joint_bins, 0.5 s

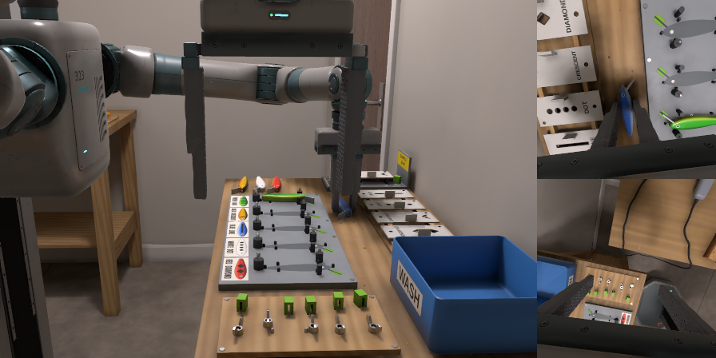R joints 137 75 -113 114 -70 106 -55, 448 -467 216, 0 0 -100, -100 -7 0, 128. L joints 83 20 -82 92 83 -96 -17, 624 52 6, 0 0 -100, -100 -3 0, 27. Torso joints 623. Base. Camera 427 -909 350, 4 96 -28, 100 -4 0

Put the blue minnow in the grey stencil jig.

128 128 128 128 128 128 128 255 130 128 124 128 131 131 128 32 128 128 128 128
